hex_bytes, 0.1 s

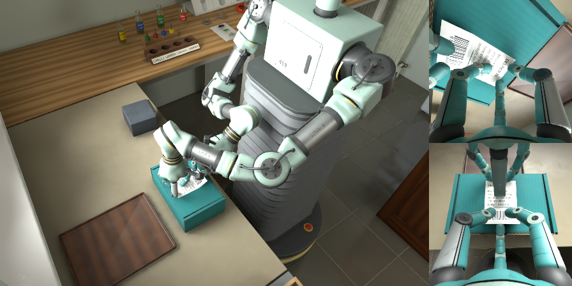R -28 877 643, -63 67 -41, -19 38 91, 24, tips 0 -18 147, 15 9 146, -22 12 147. L -105 892 590, -1 100 -1, 7 -1 -100, 31, tips 0 23 146, 22 -13 146, -18 -12 146. Base. Camera 989, 2 75 66, 100 -2 0

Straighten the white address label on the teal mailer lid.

7E88107DD800800800D7780080080080080080081C7EF804800800800800800800B938008008008008008007F1800804800800800
